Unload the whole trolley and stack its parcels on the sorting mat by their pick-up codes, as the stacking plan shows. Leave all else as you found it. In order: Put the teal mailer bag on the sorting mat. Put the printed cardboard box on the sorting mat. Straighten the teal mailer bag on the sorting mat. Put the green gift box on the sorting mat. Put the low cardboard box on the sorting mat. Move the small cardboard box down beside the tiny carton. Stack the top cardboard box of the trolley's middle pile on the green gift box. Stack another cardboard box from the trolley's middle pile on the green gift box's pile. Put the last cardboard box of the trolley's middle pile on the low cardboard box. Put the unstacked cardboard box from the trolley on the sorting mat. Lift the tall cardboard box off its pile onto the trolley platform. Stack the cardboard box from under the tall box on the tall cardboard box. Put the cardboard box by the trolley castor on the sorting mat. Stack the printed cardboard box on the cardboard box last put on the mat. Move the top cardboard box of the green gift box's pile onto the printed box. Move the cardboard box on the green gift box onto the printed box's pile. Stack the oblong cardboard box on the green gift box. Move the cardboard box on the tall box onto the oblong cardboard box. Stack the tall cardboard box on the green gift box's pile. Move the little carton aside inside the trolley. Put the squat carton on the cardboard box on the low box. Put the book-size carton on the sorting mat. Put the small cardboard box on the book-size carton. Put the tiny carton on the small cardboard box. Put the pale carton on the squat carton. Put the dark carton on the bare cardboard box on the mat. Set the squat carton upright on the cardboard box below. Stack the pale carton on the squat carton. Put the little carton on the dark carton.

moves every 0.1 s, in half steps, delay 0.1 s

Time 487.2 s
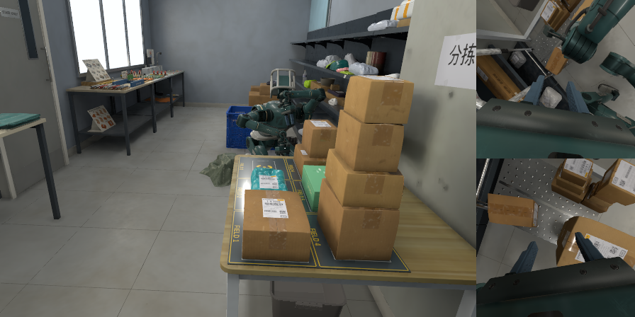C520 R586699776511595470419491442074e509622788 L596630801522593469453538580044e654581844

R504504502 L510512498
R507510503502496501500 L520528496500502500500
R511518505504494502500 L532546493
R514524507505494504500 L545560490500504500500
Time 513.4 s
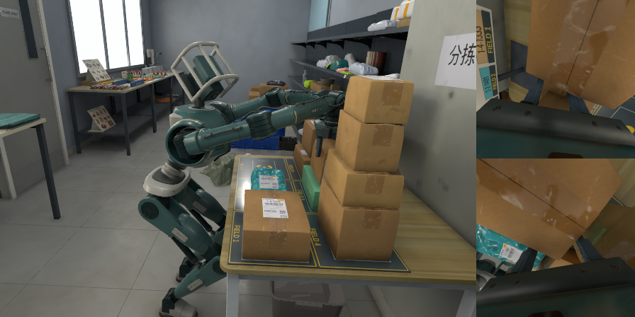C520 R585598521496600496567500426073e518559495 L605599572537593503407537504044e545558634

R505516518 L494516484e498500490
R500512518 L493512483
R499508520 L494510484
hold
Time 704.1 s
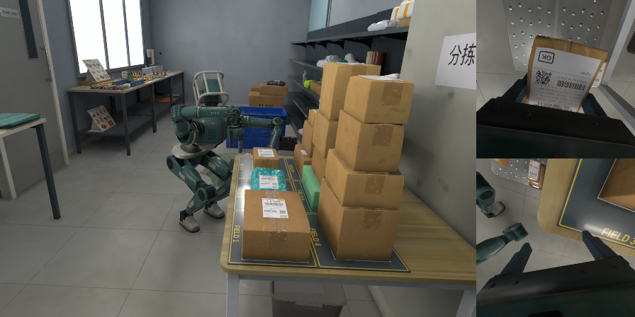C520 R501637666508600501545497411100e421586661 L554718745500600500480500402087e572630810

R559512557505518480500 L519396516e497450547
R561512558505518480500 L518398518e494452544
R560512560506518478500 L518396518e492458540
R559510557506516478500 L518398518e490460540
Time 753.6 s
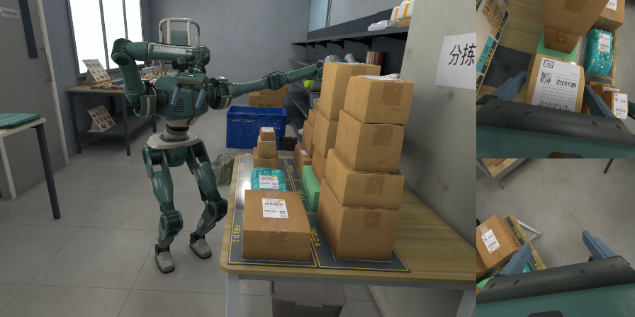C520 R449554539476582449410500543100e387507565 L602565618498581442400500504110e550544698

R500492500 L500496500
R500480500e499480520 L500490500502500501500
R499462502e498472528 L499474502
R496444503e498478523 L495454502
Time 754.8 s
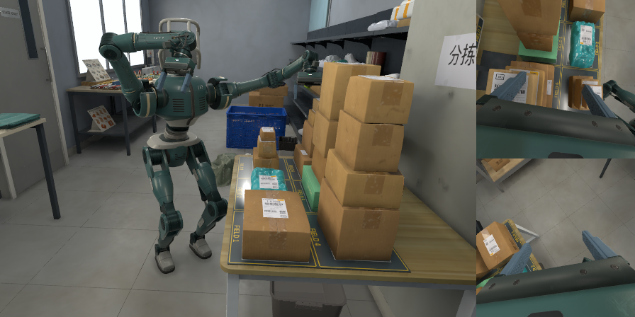C520 R434541542476582448410501543100e374502571 L578555613494586449401503517110e549541700

R442520510 L404542483511516501500
R452528508 L413560478513516504500
R462534506e455514501 L430574480514514509500
R473538505 L453580486513510511500
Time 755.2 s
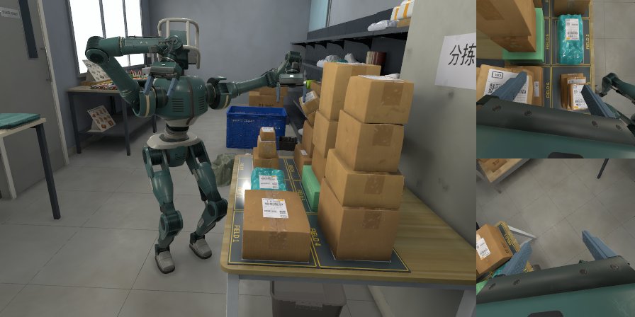C520 R420547545476582448410501543100e359506570 L555560609494589454404508528107e549542703

R488538503 L478578494
R492534503 L484542497504504506500
R493522501 L489522499
R500510500
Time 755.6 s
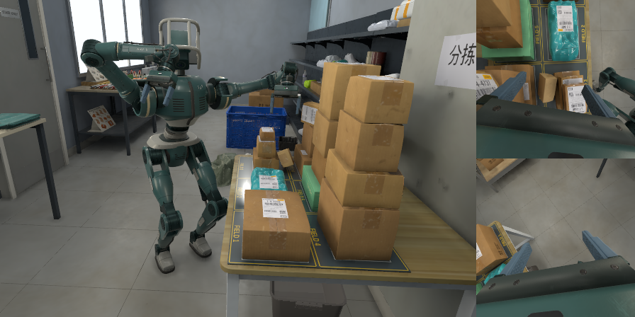C520 R418553545476582448410500543100e356509569 L552572608490590458405503531110e550544703

hold
hold
hold
B497501500
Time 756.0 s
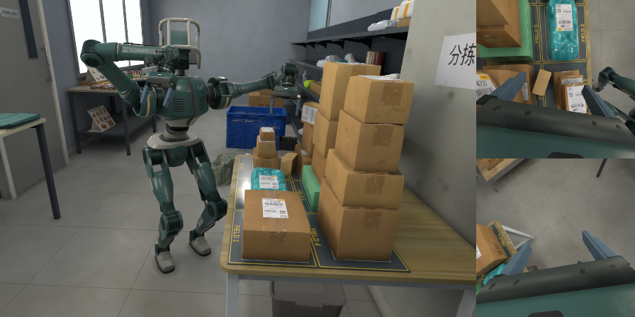C520 R418554545476582449410500543100e356509569 L552573608489590459405502531110e550545703

B487504500
B473509500
B460513500
B450516500
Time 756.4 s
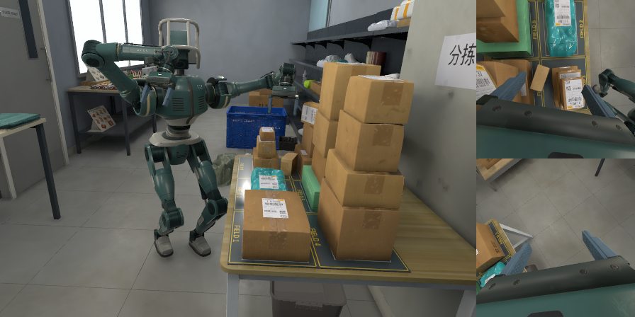C520 R416554553475582449410500543100e354509574 L549573616489590459405502531110e548545708

B445518500
B444519500
B447518500
B454515500
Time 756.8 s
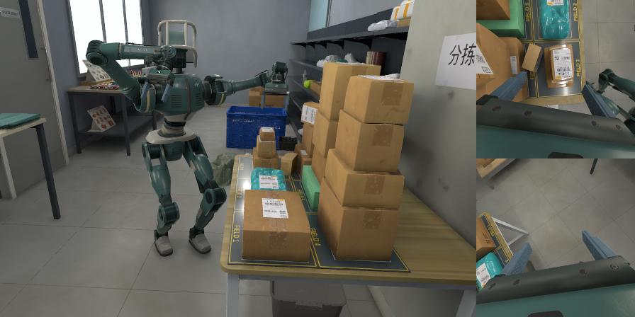C520 R408554580476582448410500543100e346509604 L542573644489590459405502531110e540545738

B465511500
B477507500
L501502498 B491503501
B501504507
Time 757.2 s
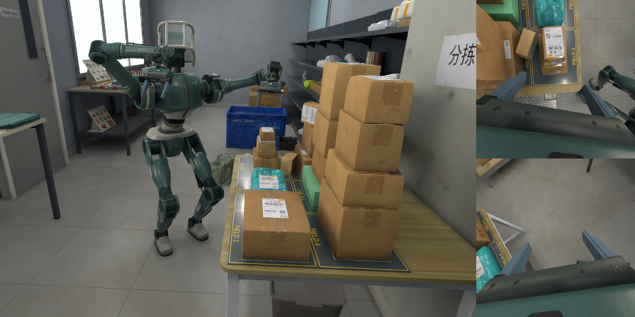C520 R405554592476582448410501543100e343509615 L538572655489590458405502531110e537545749

B505509518
B506516531
B506522543
B507527552
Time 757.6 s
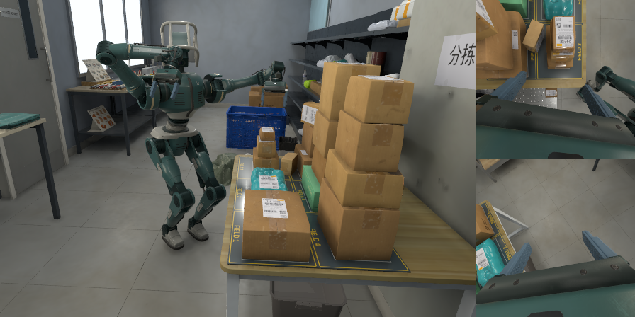C520 R422554593480582447406500535100e358509611 L549573668493590458403502522110e539545761

B508531560
B509533566
B510534568
B510535569
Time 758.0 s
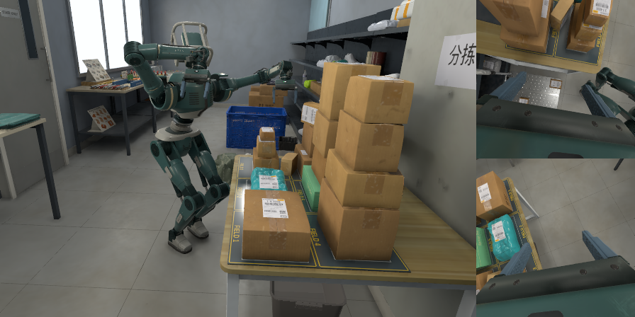C520 R458554603491582444401500516100e392509608 L569573701501590457400502503110e541545791

B509534567
B508531561
B508527554
B507522544
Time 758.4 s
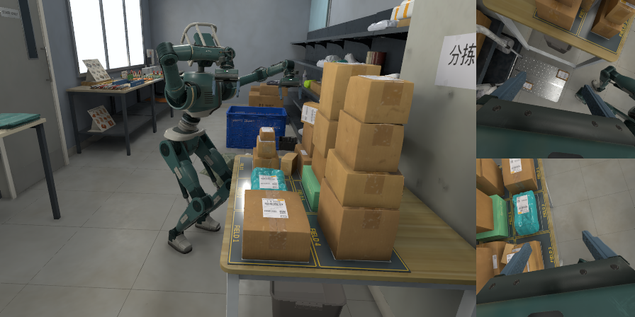C520 R491554620502582443400500497100e425509612 L581573737509590458401502484110e536545820

B505517533
B503511521
B502504509
hold
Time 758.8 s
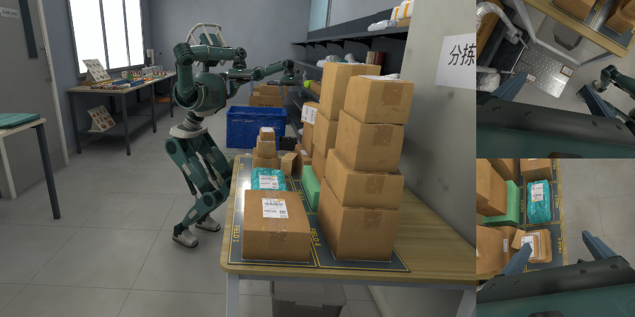C520 R503554628506582443400500490100e437509615 L584573751512590458403502477110e534545830

hold
hold
hold
hold
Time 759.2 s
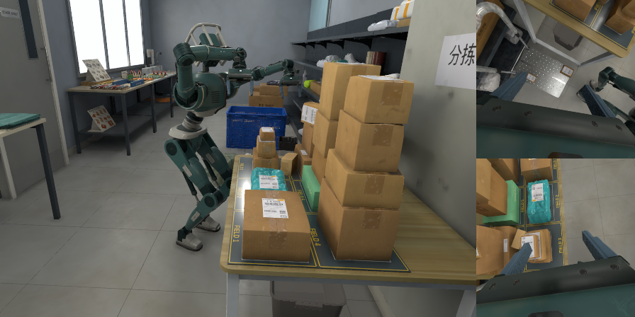C520 R502554627506582443400500490100e437509615 L584573750512590459403502477110e534545830

hold
R500502500 L500502500
R500508500e500508500 L500508500e500508500
R500518500e500518500 L500518500e500518500
R500526500e500528500 L500526500e500528500
